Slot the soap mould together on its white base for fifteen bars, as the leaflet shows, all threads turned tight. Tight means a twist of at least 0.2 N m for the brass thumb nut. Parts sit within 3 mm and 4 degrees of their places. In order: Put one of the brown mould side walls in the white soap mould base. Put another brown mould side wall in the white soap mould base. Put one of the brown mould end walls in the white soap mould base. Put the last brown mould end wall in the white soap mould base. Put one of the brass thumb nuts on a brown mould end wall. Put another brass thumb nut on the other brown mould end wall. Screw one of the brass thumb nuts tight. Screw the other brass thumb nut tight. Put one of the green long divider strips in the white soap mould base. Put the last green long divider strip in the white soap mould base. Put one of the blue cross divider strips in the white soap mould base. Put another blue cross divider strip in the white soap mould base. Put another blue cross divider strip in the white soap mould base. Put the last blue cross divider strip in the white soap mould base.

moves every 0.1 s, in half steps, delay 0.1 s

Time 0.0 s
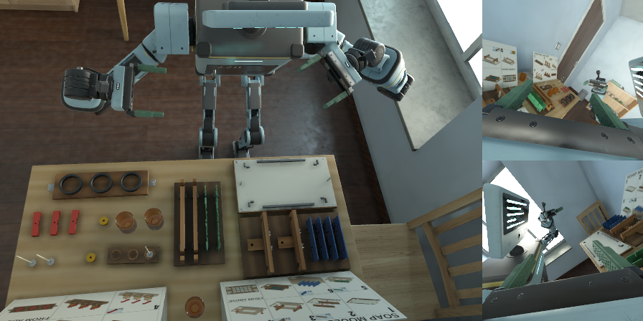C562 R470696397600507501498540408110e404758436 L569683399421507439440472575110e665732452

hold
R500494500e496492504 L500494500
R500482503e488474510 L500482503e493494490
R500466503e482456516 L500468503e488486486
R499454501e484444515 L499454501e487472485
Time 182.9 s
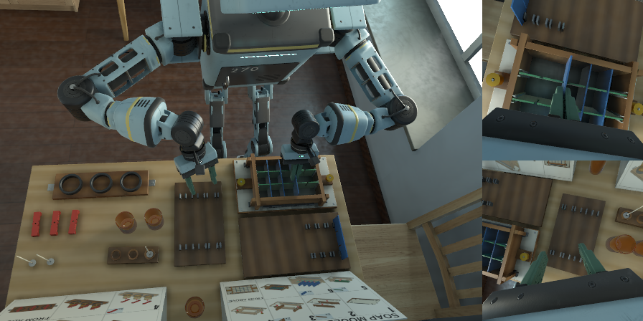C562 R498745349521591463414500450060e414704395 L575767370504591460400501490003e648717409

L500512500
L500510500
L500510500
L500512500
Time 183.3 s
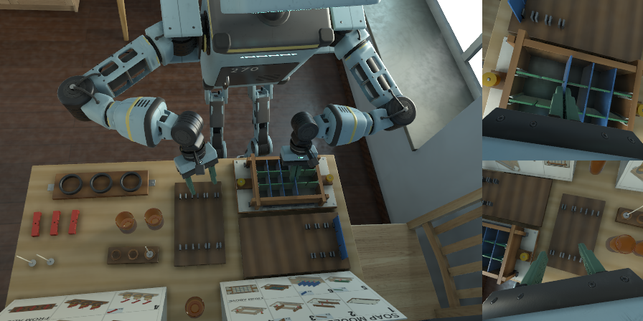C562 R498745349521591463414500450060e414704395 L575770370504591460400501490003e648718409

L500512500
L500508500
hold
L500504500500500500500
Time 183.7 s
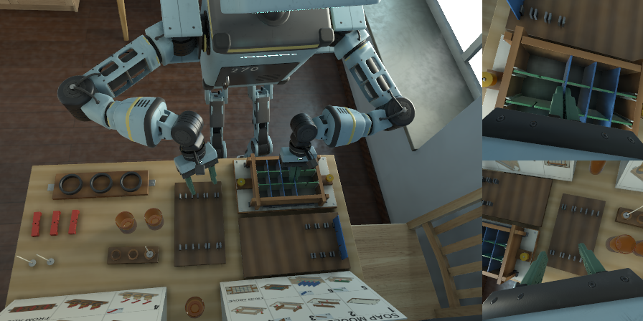C562 R498745349521591463414500450060e414704395 L575772370504591459400501490003e648719410

hold
hold
L500500500
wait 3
L500500500500500500518
hold
hold
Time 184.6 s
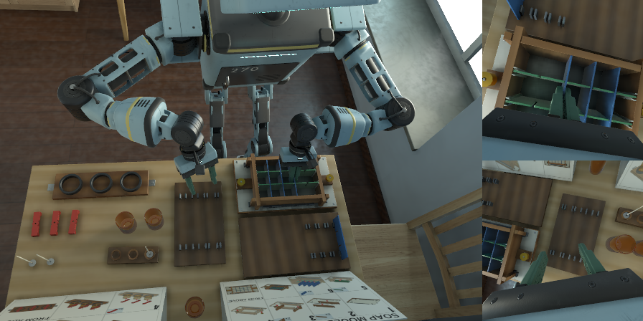C562 R498745349521591463414500450060e414704395 L575772370504591459400501490010e648719410

hold
hold
hold
L499478510
L498454523
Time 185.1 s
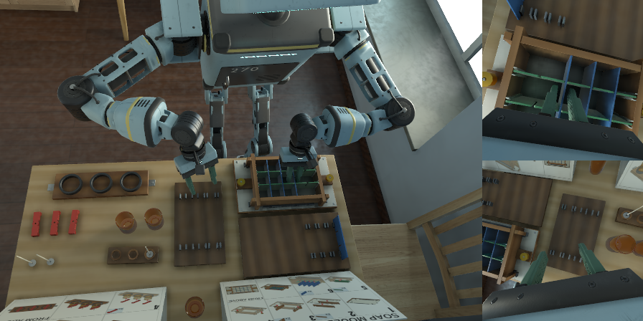C562 R498745349521591463414500450060e414704395 L575771371505591459400501490021e648719410

L498428531
L505416527
L529434486
L554464441e535462519
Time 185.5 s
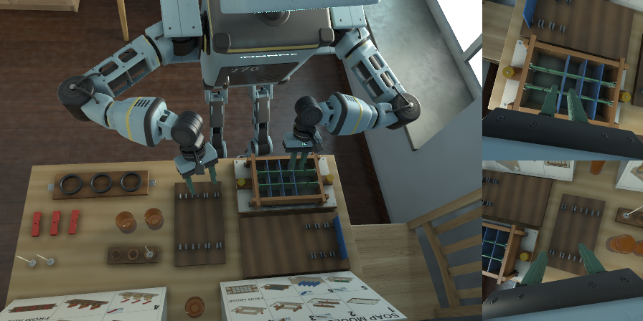C562 R498745349521591463414500450060e414704395 L576756376504591459400500491021e649714409

L566488417
L567502413
L567508410
L566508408500500500500
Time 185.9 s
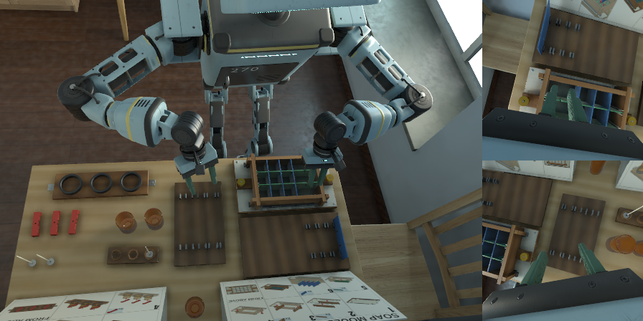C562 R498745349521591463414500450060e414704395 L590754358504592460400501490021e656708413

L566510408
L565512410e500492497
L562518413
L555526417
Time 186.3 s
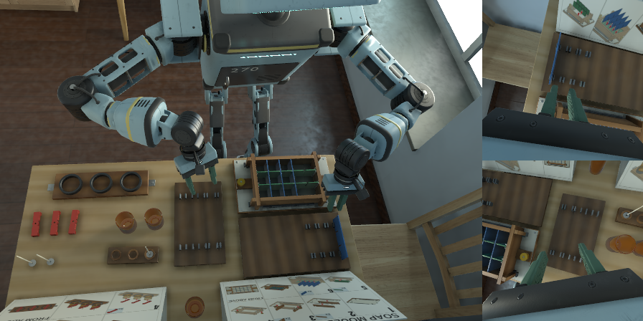C562 R498745349521591463414499450060e414704395 L604756338504592460400500490021e658707414

L537534436
L521536460
L508524480
L501508493
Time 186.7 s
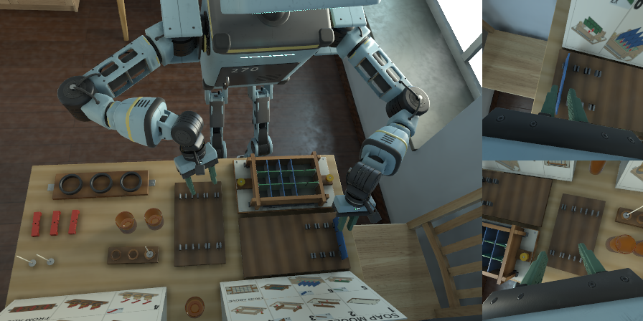C562 R498745349521591463414500450060e414704395 L612763326504592460400500490021e654709411

hold
hold
L500512497
L501522493
L501530487
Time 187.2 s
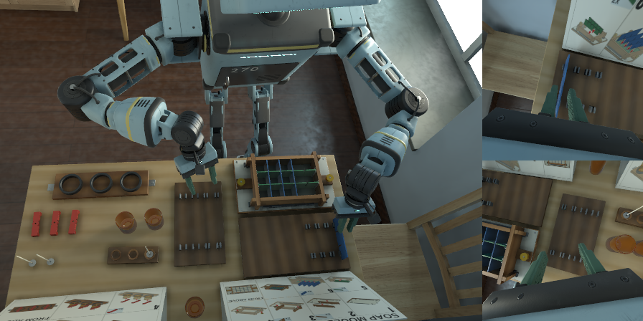C562 R498745349521591463414500450060e414704395 L612764325504591460400501490021e653710411

L501534484
L499532486
L501526490
L501518493
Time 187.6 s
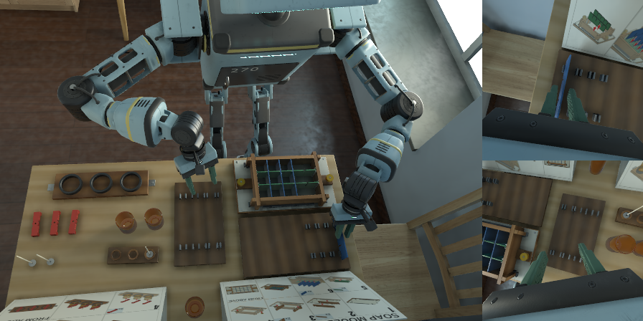C562 R498745349521591463414500450060e414704395 L612771323504592460400501490021e651713410

L501510496
L500504497
hold
hold
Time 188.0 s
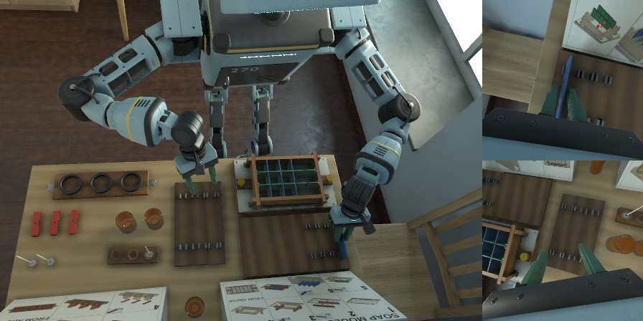C562 R498745349521591463414500450060e414704395 L612774321504592460400501490021e650715409

L500500500500498500480
hold
hold
hold
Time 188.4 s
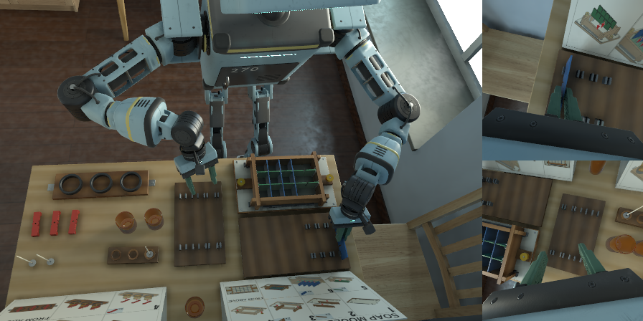C562 R498745349521591463414500450060e414704395 L612774321505591460401501490003e649715409

hold
hold
L501482501
L501460501
L499434501
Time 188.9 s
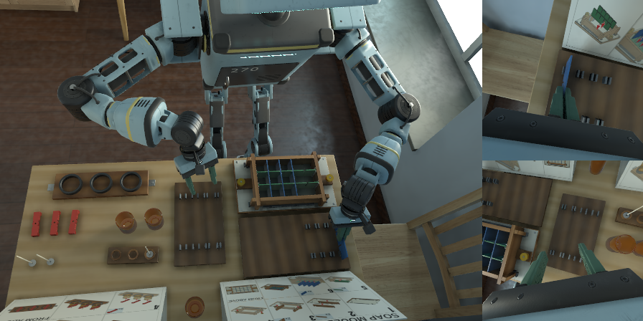C562 R498745349521591463414500450060e414704395 L612773322505592460401501490003e650714409

L495422509
L483424533
L468442561e526470516
L459466579
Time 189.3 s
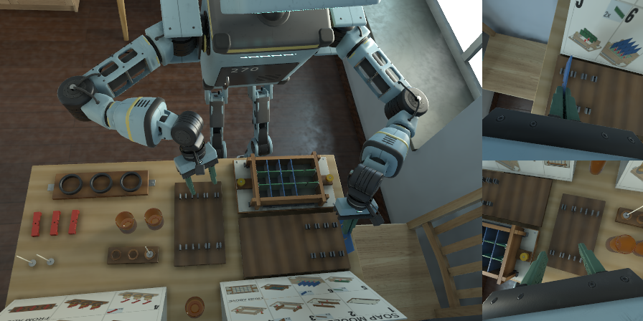C562 R498745349521591463414500450060e414704395 L610757325505591460401500490003e653708410

L454484588
L451498591
L451502591
L454504591
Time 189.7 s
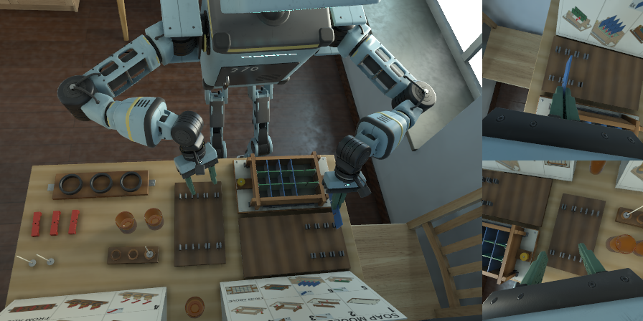C562 R498745349521591463414500450060e414704395 L601752343505591459401500490003e658706414

L454504591e504504504
L454508588e499506499
L458516581e493512496
L465524561
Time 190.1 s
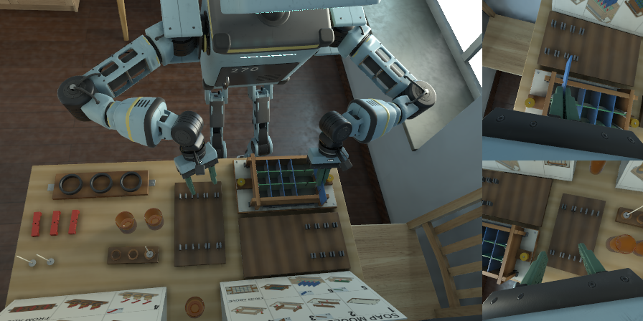C562 R498745349521591463414500450060e414704395 L591752362505591459401501489003e659707415

L479528538
L491518519500502500500
L497506506
L500500500500500500500
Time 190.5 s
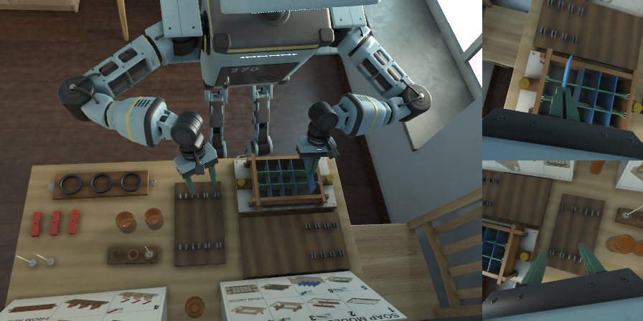C562 R498745349521591463414500450060e414704395 L586757372505591459401501490003e658711415

hold
hold
L499504499506500500500
L498508496510500501500
L500510497507500501500
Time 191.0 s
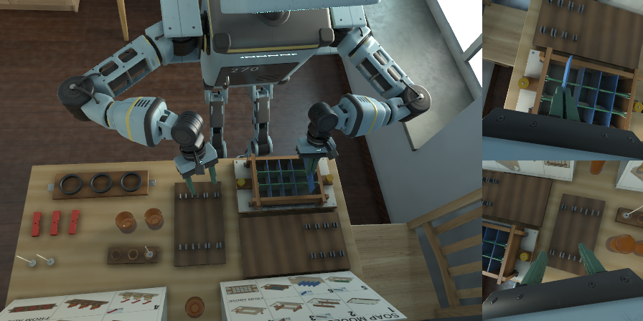C562 R498745349521591463414500450060e414704395 L586758372505592462401501490003e657711415

L500510500
L501508499
L500504497
L499504499496500499500
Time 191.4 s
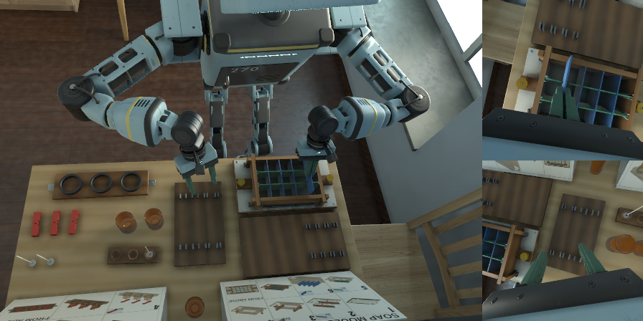C562 R498745349521591463414500450060e414704395 L586759371504593464401501490003e657712415

L499506501492500500500
L500508503
L501510501497500500500
L500512500
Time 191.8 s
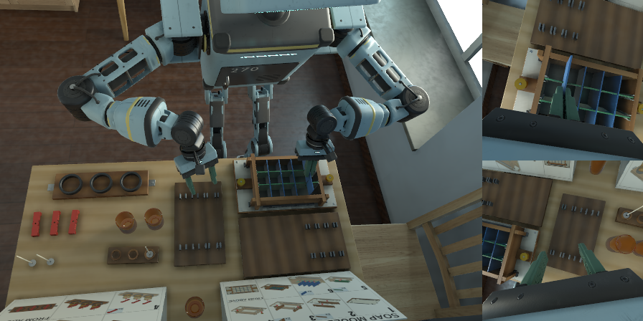C562 R498745349521591463414500450060e414704395 L586761371504592460401500490003e657713415

L500512500
L500510500
L500510500
L500512500
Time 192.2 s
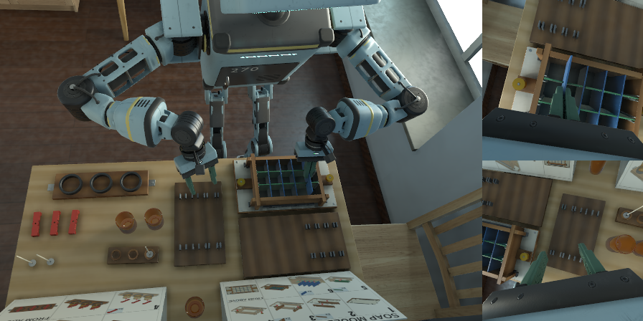C562 R498745349521591463414500450060e414704395 L586763371504592460401500490003e657714416

L500512500
L500512500
L500512500
L500510500
